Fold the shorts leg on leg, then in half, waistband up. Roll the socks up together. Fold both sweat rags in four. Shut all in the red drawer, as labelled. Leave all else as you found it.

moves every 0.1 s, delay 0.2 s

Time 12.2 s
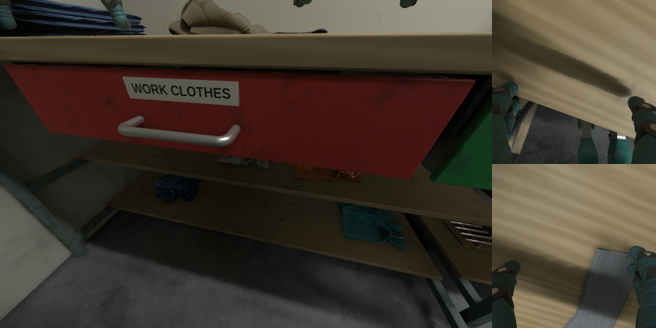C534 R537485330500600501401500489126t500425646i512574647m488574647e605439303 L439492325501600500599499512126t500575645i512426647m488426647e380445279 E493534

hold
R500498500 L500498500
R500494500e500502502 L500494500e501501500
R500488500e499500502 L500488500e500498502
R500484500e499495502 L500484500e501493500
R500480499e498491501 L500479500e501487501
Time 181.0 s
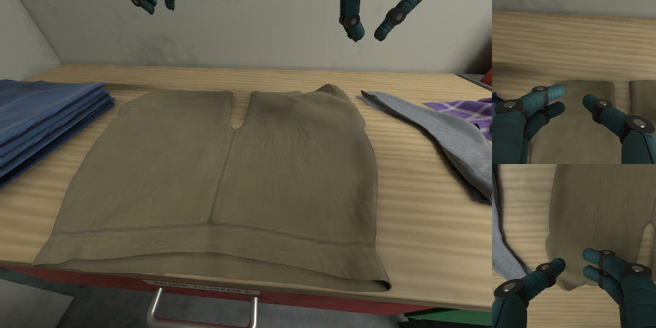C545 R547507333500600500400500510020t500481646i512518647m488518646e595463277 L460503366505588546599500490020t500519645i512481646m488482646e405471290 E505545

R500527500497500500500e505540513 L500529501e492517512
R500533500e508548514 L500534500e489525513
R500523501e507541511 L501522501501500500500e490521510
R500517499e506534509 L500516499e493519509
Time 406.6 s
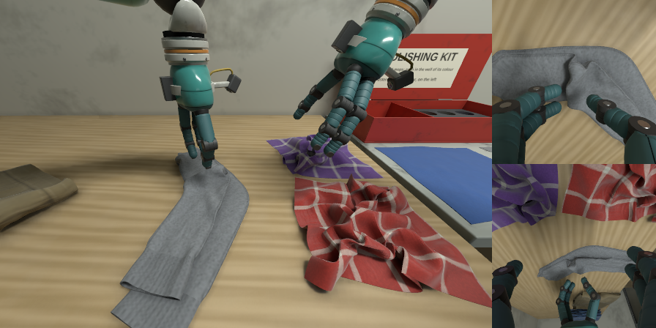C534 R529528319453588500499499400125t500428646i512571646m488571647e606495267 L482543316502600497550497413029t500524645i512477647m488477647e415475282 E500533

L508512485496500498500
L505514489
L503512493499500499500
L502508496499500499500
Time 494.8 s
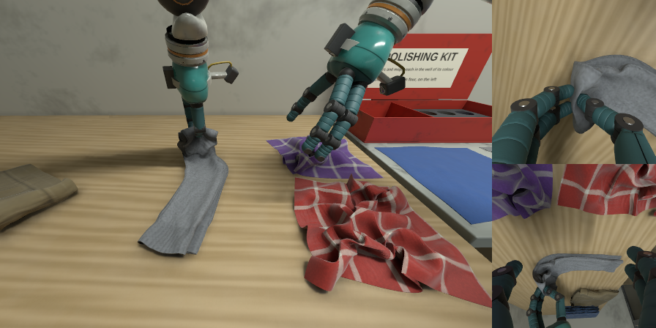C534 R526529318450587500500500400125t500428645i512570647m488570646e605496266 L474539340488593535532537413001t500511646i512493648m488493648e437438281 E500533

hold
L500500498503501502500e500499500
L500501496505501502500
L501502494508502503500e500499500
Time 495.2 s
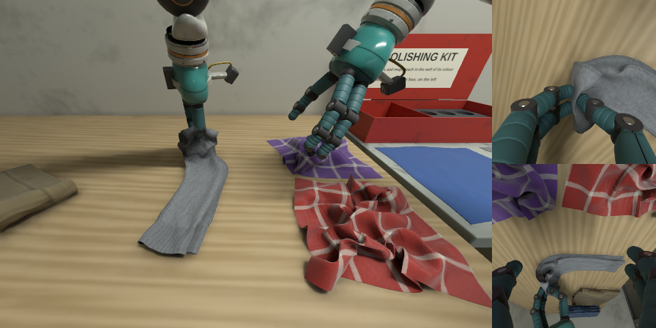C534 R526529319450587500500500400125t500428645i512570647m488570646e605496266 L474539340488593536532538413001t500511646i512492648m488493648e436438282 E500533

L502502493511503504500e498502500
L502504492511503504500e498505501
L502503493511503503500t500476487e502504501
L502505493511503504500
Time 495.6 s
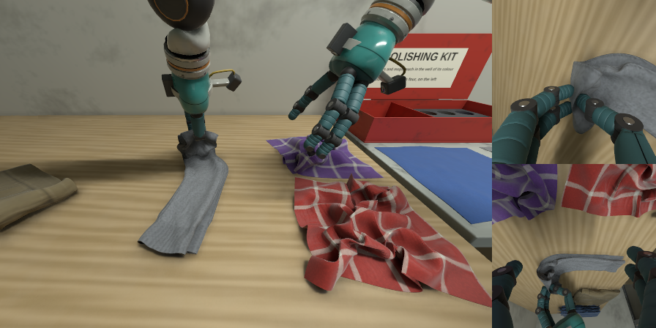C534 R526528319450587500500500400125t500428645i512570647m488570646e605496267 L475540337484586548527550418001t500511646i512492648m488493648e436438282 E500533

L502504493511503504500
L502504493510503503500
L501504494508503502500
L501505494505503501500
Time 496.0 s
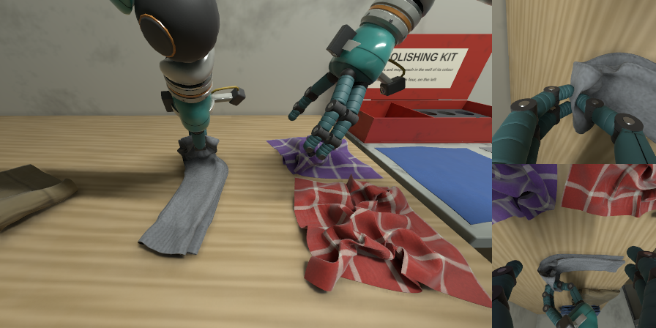C533 R525527325450587500500500400125t500428645i512570647m488570646e604494273 L474540340483577562520564426001t500511646i512492648m488493648e437438288 E500533

L501506494504503501500
L501507494504503501500
L501507495503503501500
L500507495503503501500
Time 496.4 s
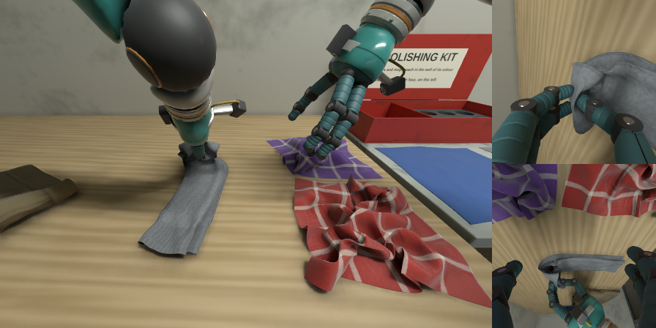C533 R525527325450587500500500400125t500428645i512570647m488570646e604494273 L475542338485571569515571431001t500510646i512493648m488493648e439441289 E500533

L500507495503502501500
L501506496503502501500
L501504497502502500500
L500502499
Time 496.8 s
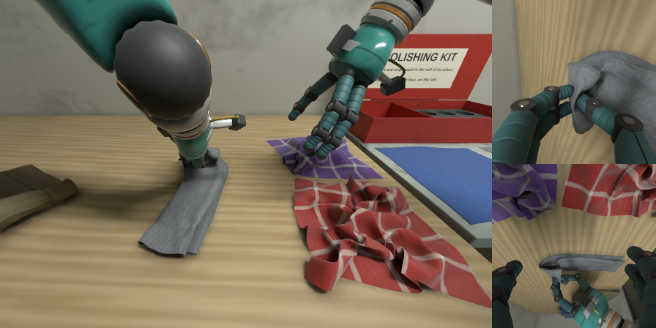C533 R525527325450587500500500400125t500428645i512570647m488570646e604494273 L475545336486567573512574434000t500510646i512493648m488493648e440444290 E500533

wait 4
L500500500
hold
hold
hold
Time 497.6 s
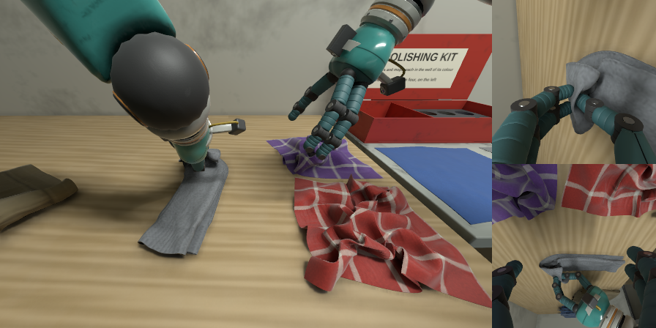C533 R525527325450587500500500400125t500428645i512570647m488570646e604494273 L475546335487567573511574434000t500510646i512493648m488493648e440445290 E500533

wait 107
L500501500498500500500
L500501501496500499500
L500501502494500499500
L500502503492500498500
L500503503491500498500
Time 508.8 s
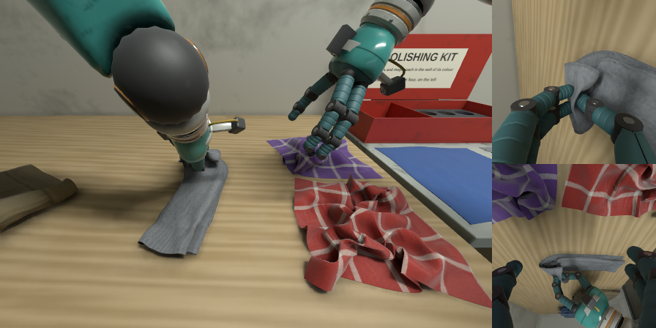C533 R525527325450587500500500400125t500428645i512570647m488570646e604494273 L475546336488570571512572431000t500510646i512493648m488493648e439444290 E500533

L499503503491500498500e491498499
L499503503490500498500e487502500
L499504502490500499500
L499503502491500499500
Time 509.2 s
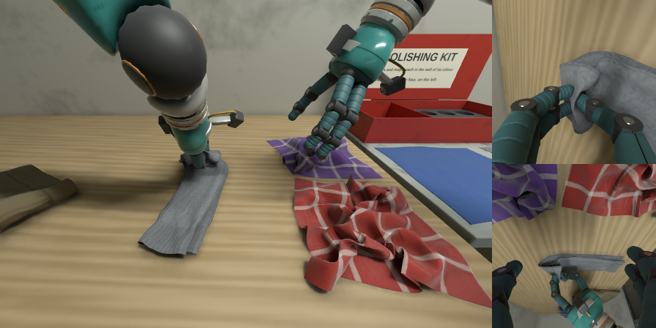C533 R525527325450587500500500400125t500428645i512570647m488570646e604494273 L475547337490579561513562422000t500510646i512493648m488493648e436442290 E500533

L500502502491500498500
L499502502492500498500
L499502502495500499500
hold
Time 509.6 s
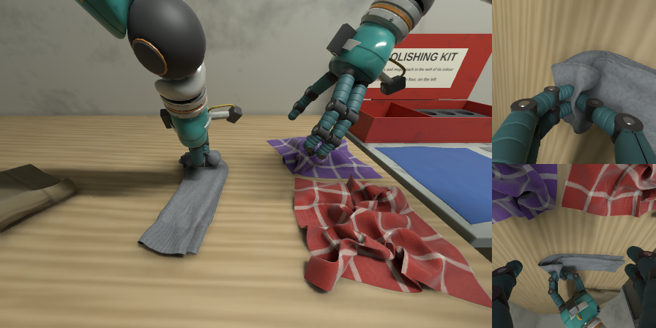C533 R525528321450587500500500400125t500428645i512570647m488570646e604495269 L475550333491587549515550415000t500511646i512493648m488493648e433444285 E500533

L500500500499500500500
L500500500
hold
hold
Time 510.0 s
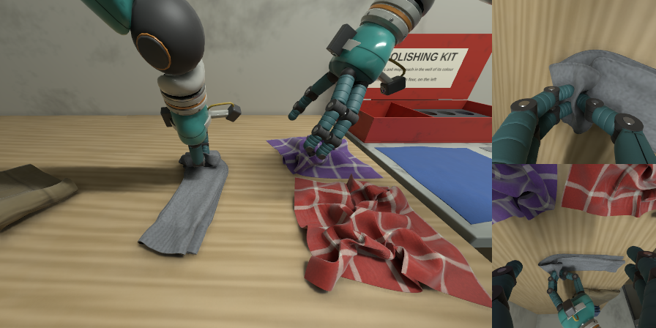C534 R526529319450587500500500400125t500428645i512570647m488570646e605496266 L476551331492588546515547413000t500511646i512493648m488493648e434444283 E500533

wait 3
L500501500496500500500
L500502500492500499500t500486492i500510494m500509494
L500502500491499498500t500505498i500492498m500491498
L500502500491499498500t500518499i500480499m500480499
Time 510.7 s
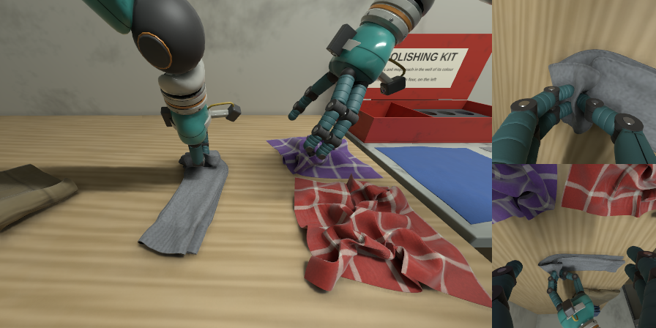C534 R526529319450587500500500400125t500428645i512570647m488570646e605496266 L476551331492589544515545412000t500511646i512493648m488493648e434444283 E500533

L500502500491500498500t500521500i500478500m500478500
L500502500491500499500t500517500
L500501500491500499500t500507500i500493500m500492500
L500500500491500498500t500501500m500498500
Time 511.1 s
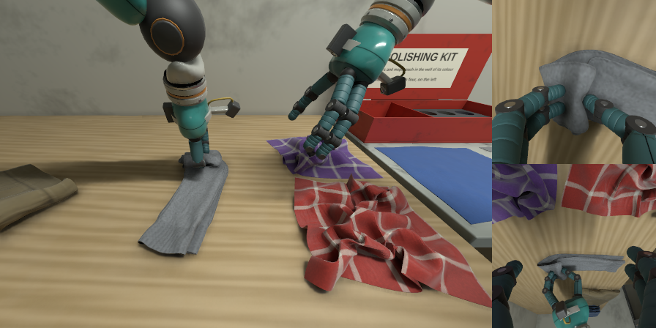C534 R526529319450587500500500400125t500428645i512570647m488570646e605496266 L476552331494595532517532407029t500524645i512478647m488478646e432446284 E500533

L500500499491500498500
L500500499491500498500
L500500499491500498500
L500500498491500499500
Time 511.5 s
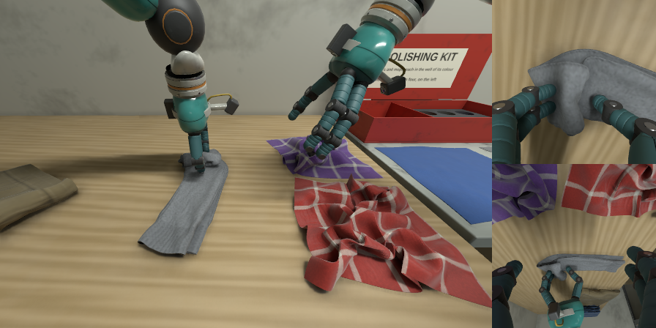C534 R526529319450587500500500400125t500428645i512570647m488570646e605496266 L476552331496598519517519403043t500531645i512471647m488470647e430450284 E500533

L500500498491500499500
L501500498491500498500
L501500498491500498500
L500499499491500498500
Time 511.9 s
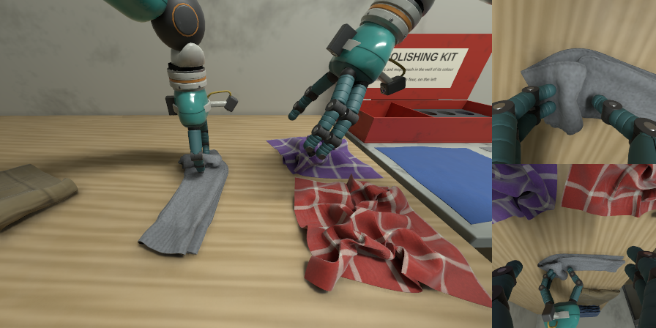C534 R526529319450587500500500400125t500428645i512570647m488570646e605496266 L476552330499600505517505402043t500530645i512471647m488470647e429454285 E500533

L500499499491500499500
L500499498491500499500
L501498498491500498500
L500497498491500498500m500501500
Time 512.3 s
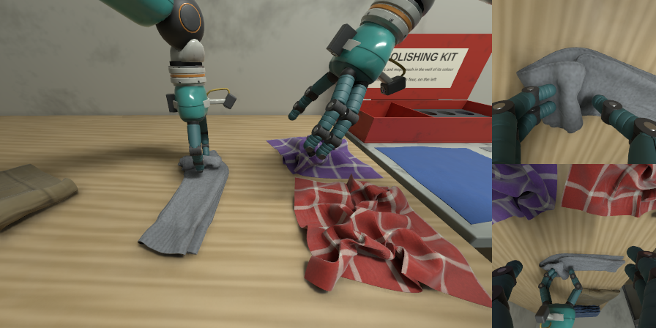C534 R526529319450587500500500400125t500428645i512570647m488570646e605496266 L476552329501600491517491402043t500530645i512471647m488470647e430459286 E500533

hold
L500500499498500500500
hold
hold
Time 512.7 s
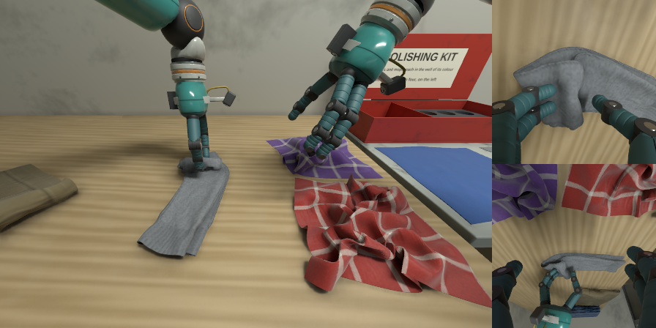C534 R526529319450587500500500400125t500428645i512570647m488570646e605496266 L477551328503598480517480404042t500530645i512471647m488471647e432463286 E500533

hold
L500500501498500500500
L500499502495500499500
L500498503492499498500
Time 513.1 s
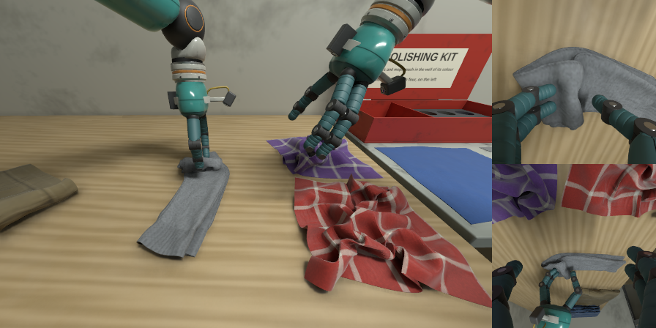C534 R526529319450587500500500400125t500428645i512570647m488570646e605496266 L477551328503598479517479404042t500530645i512471647m488471647e432463286 E500533

L499498503490499498500
L499498503489500498500
L500498503489500498500
L500498503490499499500
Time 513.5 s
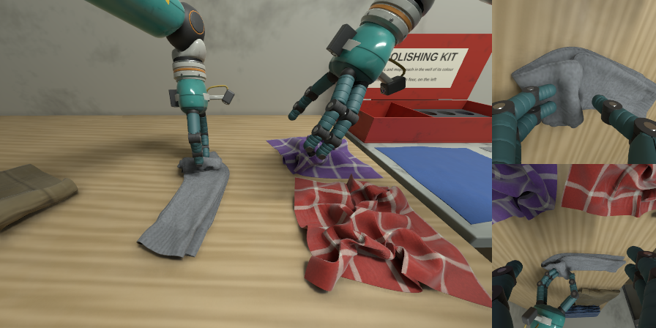C534 R526529319450587500500500400125t500428645i512570647m488570646e605496266 L476550329506594467517466407042t500530645i512471647m488471647e437468287 E500533

L500499502493499499500
L500499500497500499500e533520492
L499499499499500500500e516510495
Le505503499
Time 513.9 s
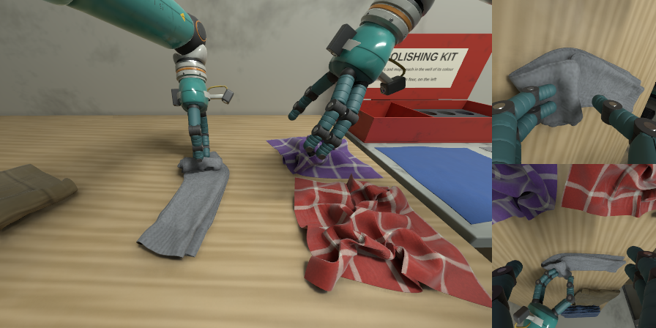C534 R526529319450587500500500400125t500428645i512570647m488570646e605496266 L477549329509589455516455412042t500530645i512471647m488471647e453480285 E500533

hold
hold
hold
R500500500
Lt500497500i500503500m500503500
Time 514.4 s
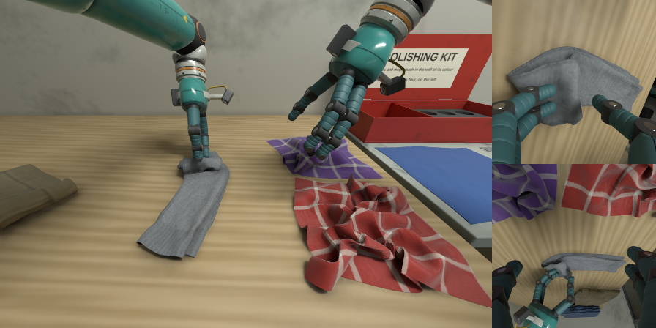C534 R526529319450587500500500400125t500428645i512570647m488570646e605496266 L476549329508589455516454413042t500530645i512471647m488471647e457483284 E500533

Lt500489500i500512500m500512500
Lt500489500m500512500
Lt500489500i500511500m500511500
Lt500495499i500504499m500504499
Lt500499500i500502500m500502500
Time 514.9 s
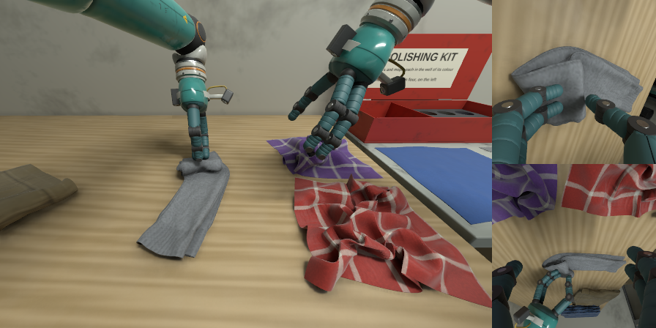C534 R526529319450587500500500400125t500428645i512570647m488570646e605496266 L476549329508589455516454413023t500521645i512480647m488481647e457483284 E500533

Lt500497499i500503499m500504499
Lt500490496i500509497m500509497
Lt500499500i500502500m500502500
Lt500494498i500505498m500505498
Lt500504503i500496502m500496502
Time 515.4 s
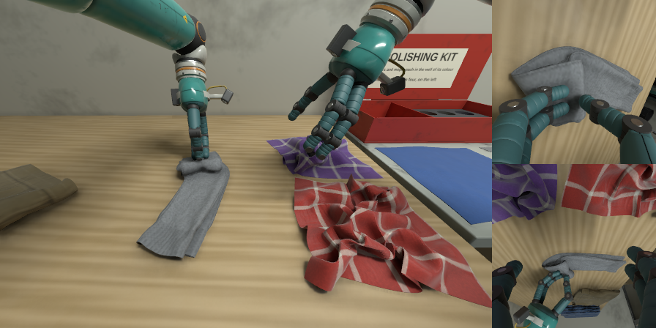C534 R526529319450587500500500400125t500428645i512570647m488570646e605496266 L476549329508589455517454413007t500512643i512488645m488489645e457483284 E500533

L500501501501500500500t500509502i500491501m500491501e496497502
L500502504503500501500t500518502i500482502m500482502e478485506
L500501503506499502500t500523501i500478501m500477501e461473509
L500501501508498501500t500517500
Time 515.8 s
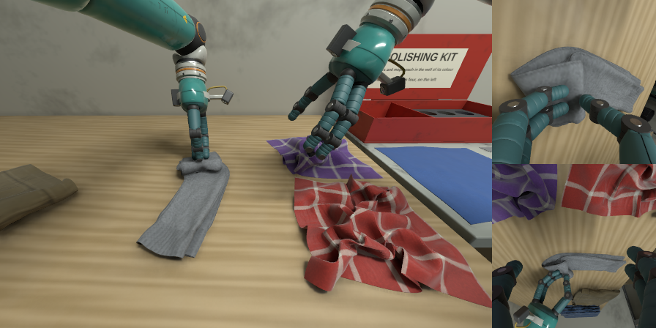C533 R525527325450587500500500400125t500428645i512570647m488570646e604494273 L475547336508589456517455412017t500518645i512483646m488484646e455480290 E500533

L500499501509498501500
L500501501508499502500m500494500
L501501502508499502500m500498500
L500501502509498502500
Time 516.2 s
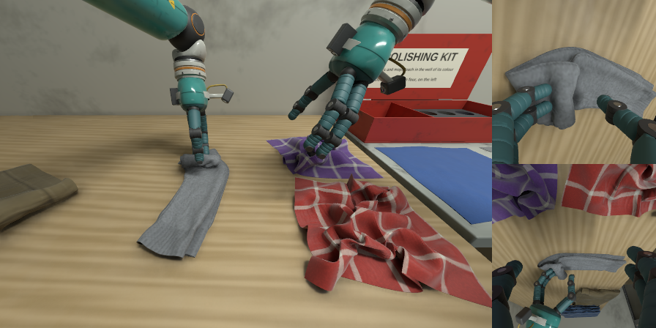C534 R526529319450587500500500400125t500428645i512570647m488570646e605496267 L476550331506594467520466408055t500537645i512465647m488465647e442471287 E500533

L499501502509498502500
L500501503509499502500
L500501503509499502500
L500500503509498502500
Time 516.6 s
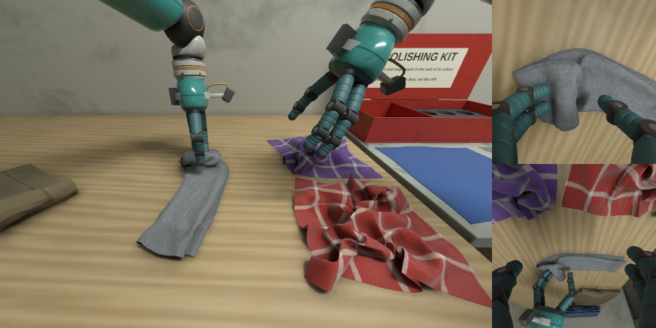C534 R526529319450587500500500400125t500428645i512570647m488570646e605496266 L476550332504598480523479405056t500538645i512464647m488464647e435465287 E500533

L500500502508498501500
L499500502508499502500
L499501503509499502500
L500500503508498502500
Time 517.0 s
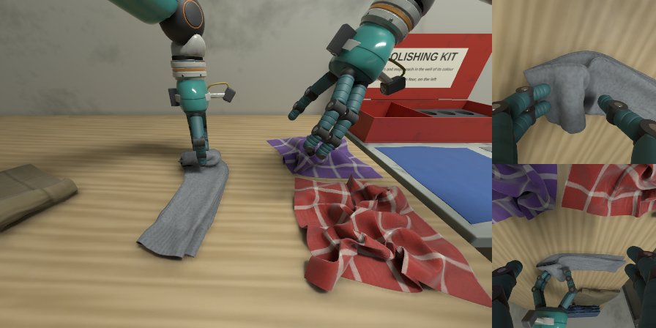C534 R526529319450587500500500400125t500428645i512570647m488570646e605496266 L476550333501600494526494404056t500538645i512464647m488464647e432459286 E500533

L499499503506498501500
L499499504504498501500
L498500504503498501500
L499500504502498501500
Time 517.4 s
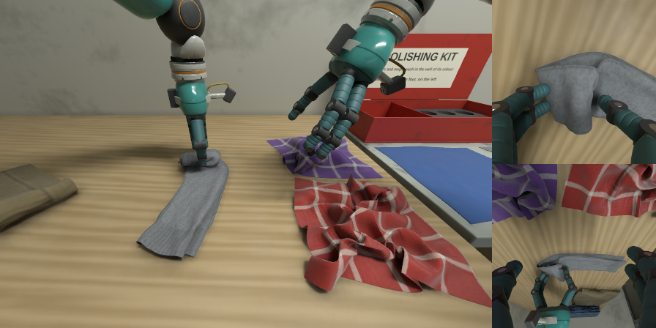C533 R525528321450587500500500400125t500428645i512570647m488570646e604495269 L474550337499600503528503404056t500538645i512464647m488464647e430455287 E500533

L498499504501497500500
L498499504499497500500
L498500503497498499500
L499502502495499498500
